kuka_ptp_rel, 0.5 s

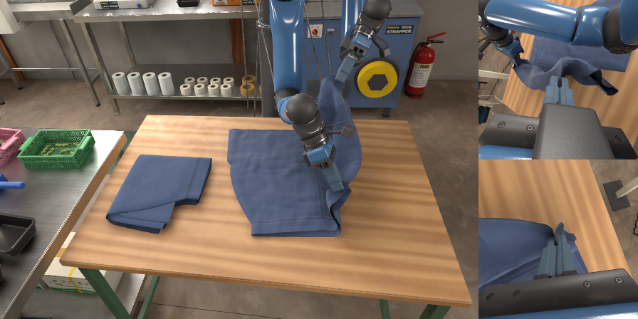R joints 48 14 112 24 -98 114, 478 -523 126, 58 -4 -81, 37 -88 30, 4. L joints -52 25 120 29 -104 -77, 316 -260 266, -4 -72 -69, -56 59 -58, 5. Torso joints 632. Base. Camera 740 -1113 786, -54 51 -67, 74 67 -8

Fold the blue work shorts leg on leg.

R: PTP_REL {A1 -0.23, A2 0.03, A3 -0.04, A4 -0.19, A5 0.05, A6 0.12}
R: GRIP(1.5)
L: PTP_REL {A1 0.29, A2 0.04, A3 -0.05, A4 0.27, A5 -0.03, A6 -0.08}
L: GRIP(1.9)
SET_base({forward -90.7, left -60.8, turn_left 0.01})
